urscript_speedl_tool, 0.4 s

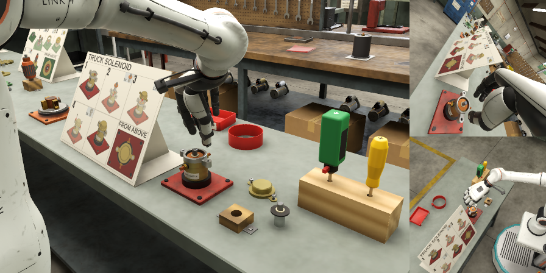R -26 353 798, 12 98 17, -41 -11 90, 40, tips 21 36 177, 30 97 178, 5 97 178, -18 97 173, -39 100 155. Base. Camera 499, -2 42 91, 100 4 0

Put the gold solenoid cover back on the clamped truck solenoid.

speedl(in_tool([-0.097, -0.077, 0.013, 0.12, 0.12, 0.63]), a=5)
rq_move(171)
set_thumb([0.000, 0.000, 0.000])
set_index([0.000, 0.000, 0.000])
set_middle([0.000, 0.000, 0.000])
set_ring([0.000, 0.000, 0.000])
set_little([0.000, 0.000, 0.000])
set_base([0.000, 0.000, 0.000])
